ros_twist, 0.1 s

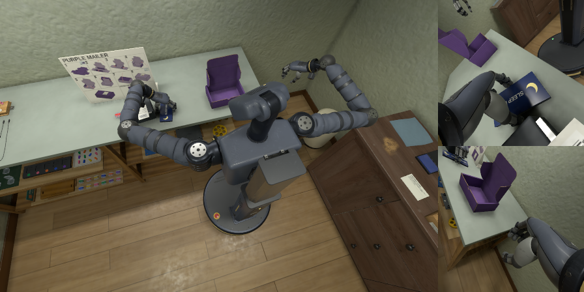R 421 -396 973, 14 10 -99, 81 56 17, 37, tips 15 21 124, 21 73 126, 4 73 125, -13 73 121, -28 75 109. L 544 320 816, 0 0 -100, 23 97 0, 82, tips 15 1 125, 24 -95 126, 6 -96 125, -10 -40 66, -21 -39 60. Base. Camera -246 264 1810, 41 -16 -90, -32 -95 2

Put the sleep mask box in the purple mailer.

right_twist: {linear: {x: 0.000, y: 0.000, z: 0.000}, angular: {x: 0.00, y: 0.00, z: 0.00}}
right_gripper: {position: 0.037}
right_thumb: {thumb_x: 0.000, thumb_y: 0.000, thumb_z: 0.000}
right_index: {index_x: 0.000, index_y: 0.000, index_z: 0.000}
right_middle: {middle_x: 0.000, middle_y: 0.000, middle_z: 0.000}
right_ring: {ring_x: 0.000, ring_y: 0.000, ring_z: 0.000}
right_little: {little_x: 0.000, little_y: 0.000, little_z: 0.000}
left_twist: {linear: {x: 0.000, y: 0.000, z: 0.000}, angular: {x: 0.00, y: 0.00, z: 0.00}}
left_gripper: {position: 0.057}
left_thumb: {thumb_x: 0.002, thumb_y: -0.040, thumb_z: 0.003}
left_index: {index_x: 0.000, index_y: 0.035, index_z: 0.001}
left_middle: {middle_x: 0.000, middle_y: 0.041, middle_z: 0.000}
left_ring: {ring_x: 0.000, ring_y: 0.000, ring_z: 0.000}
left_little: {little_x: 0.000, little_y: 0.000, little_z: 0.000}
cmd_vel: {linear: {x: 0.000, y: 0.000}, angular: {z: 0.00}}
